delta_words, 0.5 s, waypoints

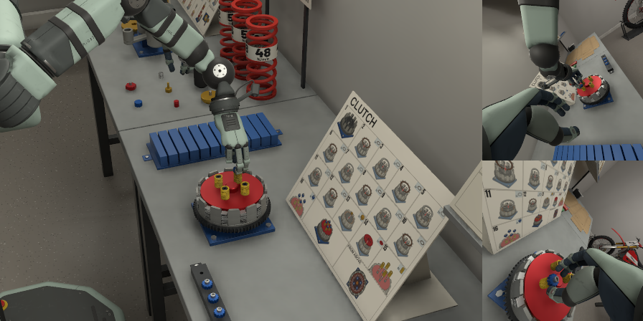R -16 924 1322, -1 100 0, 29 0 -96, 27, tips 12 20 104, 20 59 105, 5 60 105, -8 34 54. L -153 800 1536, 4 96 -26, -76 20 62, 29, tips 13 -18 105, 20 -60 105, 5 -60 106, -8 -34 55. Base. Camera 1054, -1 57 82, 100 1 0

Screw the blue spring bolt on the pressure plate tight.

R near 2 ccw 65 close 1t500500500i500500500m500500500r500500501 L right 1 down 1 near 1 close 1t500500500i500500500m500500500r500500499 B500500500
